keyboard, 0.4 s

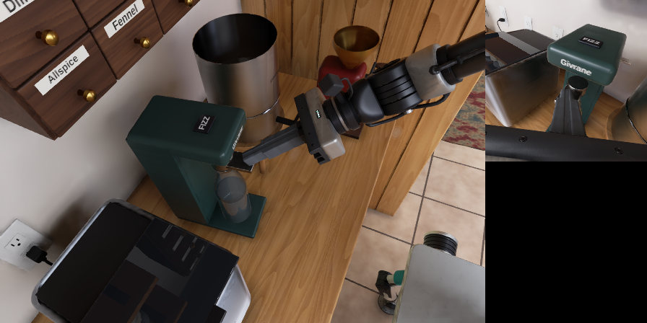R -42 485 358, -88 46 -9, -10 0 100, 0. Camera 759, -10 81 58, 99 12 0

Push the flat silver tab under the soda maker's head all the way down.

> f12 w1
